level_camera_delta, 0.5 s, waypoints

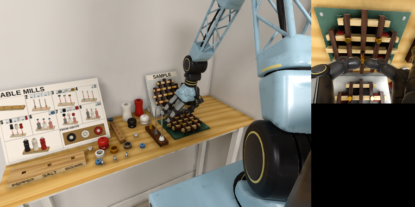R 143 475 835, -10 98 14, -90 -3 -43, 5, tips 0 -16 158, 30 111 168, 0 12 160, -30 110 168. Base. Camera 547, 0 44 90, 100 1 0

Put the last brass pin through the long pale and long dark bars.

R499510500499500499495t500505498i500500500m500493496r500500500
